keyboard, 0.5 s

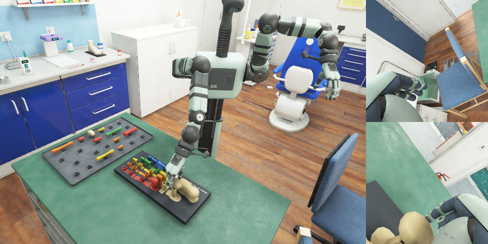R 3 688 627, -2 100 0, -60 -2 -80, 22, tips 14 15 104, 14 61 105, 5 38 53, -9 37 47. L 597 368 852, 0 100 0, -5 0 100, 81, tips 13 10 103, 18 -89 104, 3 -89 105, -11 -90 102. Base. Camera 796, 3 54 84, 100 -5 0

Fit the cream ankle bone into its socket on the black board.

R> a1 f8 i1 j1 x15
